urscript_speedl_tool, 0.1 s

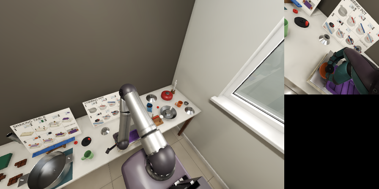R -212 874 295, -4 100 -1, -59 -2 81, 23, tips 14 24 124, 23 62 125, 6 62 125, -10 40 65, -21 39 59. Base. Camera 989, 0 71 71, 100 0 0

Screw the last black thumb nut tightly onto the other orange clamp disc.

speedl(in_tool([-0.001, 0.001, 0.003, -0.06, -0.07, 2.10]), a=5)
rq_move(236)
set_thumb([0.000, 0.000, 0.000])
set_index([0.000, 0.000, 0.000])
set_middle([0.000, 0.000, 0.000])
set_ring([0.000, 0.000, -0.010])
set_little([0.000, 0.000, 0.000])
set_base([0.000, 0.000, 0.00])
